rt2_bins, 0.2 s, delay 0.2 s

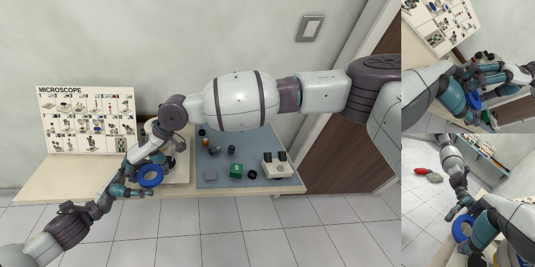R 578 152 854, 0 -1 -100, -15 99 -1, 82, tips 22 6 154, 34 109 155, 9 109 154. L 575 161 832, 17 -99 0, -98 -17 12, 106, tips 21 5 153, 34 -122 155, 9 -121 155. Base. Head -3 43. Camera 232 -4 1351, 73 -4 -68, -5 -100 0

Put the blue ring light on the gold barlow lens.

0 128 128 128 128 128 128 111 128 128 128 128 128 128 128 128 128 128 128 128 128 128 128 71 127 123 129 130 131 128 128 128 128 128 128 128 128 128
